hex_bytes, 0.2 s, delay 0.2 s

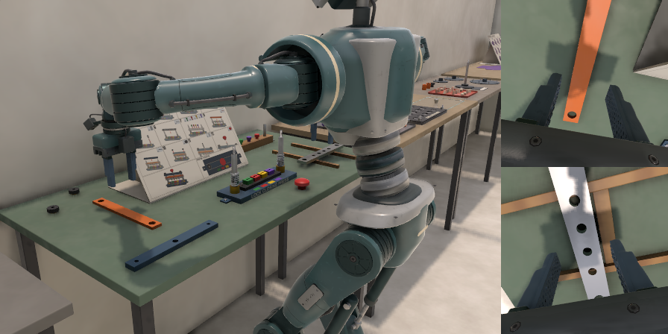R 247 431 1538, 0 100 0, -77 0 63, 56. L -324 404 1078, 0 100 -1, 64 0 77, 50. Base. Camera 502, 0 33 94, 100 0 0

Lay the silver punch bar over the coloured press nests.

7FC8058D18008008007DE8008008008008008008B3800800800
